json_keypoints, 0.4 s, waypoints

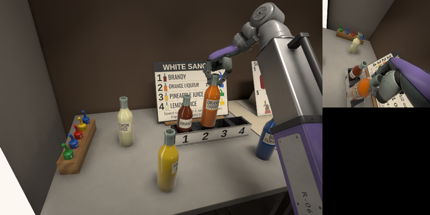R 581 198 268, 0 0 -100, 43 90 0, 20, tips 15 30 122, 23 64 123, 6 65 123, -8 28 64, -17 31 56. Base. Camera -30 328 466, 88 9 -46, 11 -99 3
{"arm": {"points": [581.6, 198.5, 387.6, 572.7, 180.1, 267.7, 589.8, 215.9, 267.5], "thumb": [15.3, 29.8, 121.6], "index": [23.4, 64.0, 122.9], "middle": [5.9, 65.2, 122.9], "ring": [-7.7, 27.8, 64.5], "little": [-17.2, 30.7, 56.4]}, "base": [0.0, 0.0, 0.000]}

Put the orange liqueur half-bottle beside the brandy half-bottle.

{"arm": {"points": [598.3, 210.0, 382.4, 593.6, 197.9, 262.4, 602.7, 221.1, 262.3], "thumb": [18.3, 55.4, 111.1], "index": [21.4, 50.4, 119.5], "middle": [5.8, 50.7, 116.9], "ring": [-7.7, 28.8, 62.7], "little": [-16.8, 30.7, 56.6]}}
